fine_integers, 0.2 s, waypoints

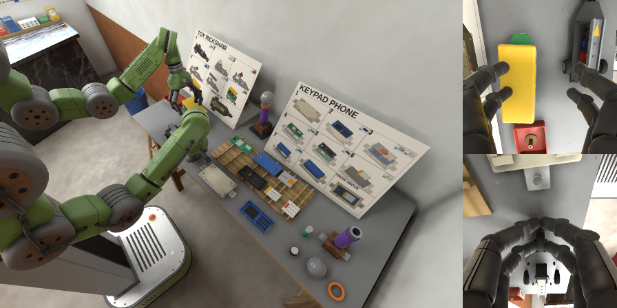R 445 -38 26, 0 31 -95, -100 -2 -1, 0, tips 18 -6 146, 18 7 146, -18 13 146, -18 -11 147. L 539 134 113, -1 -25 -97, -100 0 1, 78, tips 19 49 147, 18 -46 147, -18 -45 147, -18 46 147. Base. Camera 259 -537 721, 35 47 -81, 79 -61 -1
44511,-3837,2573,-20680,20317,3209,0,1842,-608,14613,1842,690,14604,-1842,1250,14637,-1842,-1149,14680,53875,13436,11327,20801,-20832,2625,7848,1851,4871,14680,1842,-4577,14668,-1842,-4547,14688,-1842,4596,14668,0,0,0

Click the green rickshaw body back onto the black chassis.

44521,-3805,2422,-20693,20337,3196,0,1842,-396,14522,1842,322,14445,-1842,605,14424,-1842,-477,14452,56939,14795,11216,20292,-20552,3460,9221,1850,5454,14684,1842,-5395,14662,-1842,-5386,14680,-1842,5404,14661,13,-3,0
